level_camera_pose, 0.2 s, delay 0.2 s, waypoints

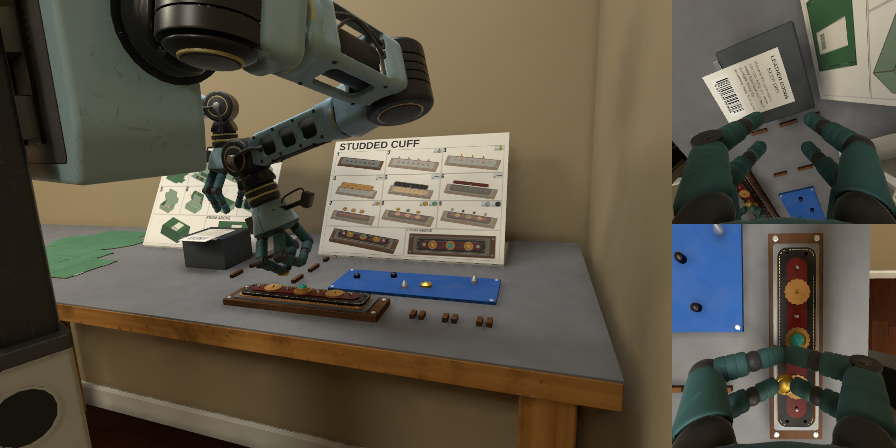R -87 241 765, 32 94 -13, -39 1 -92, 0, tips 19 -6 108, 19 7 108, -19 13 110, -19 -13 110. L -251 153 1034, 0 100 0, 69 0 73, 40, tips 19 28 131, 19 -28 131, -19 -28 131, -19 28 131. Base. Camera 293, -1 20 98, 100 6 0
R478560441532594487461501408000t500500500i500500500m500500500r500500500 L437538509500600500569500573040t500500500i500500500m500500500r500500500 B500500500

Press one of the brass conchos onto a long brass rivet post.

R473563439531594487460500408000m500496498r500503498 L437538508500600500569500572040 B500500499
